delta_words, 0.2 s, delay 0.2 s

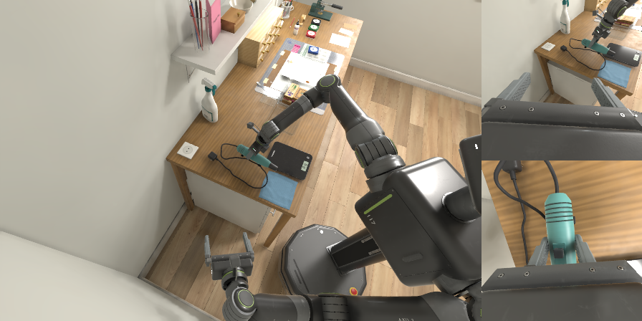R 111 1011 656, -32 95 3, 54 16 83, 44. L 0 776 184, -17 45 88, 98 13 13, 110. Camera 1848, 5 85 52, 100 -6 0

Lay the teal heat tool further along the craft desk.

R right 59 up 2 near 74 cw 1 close 17 L right 0
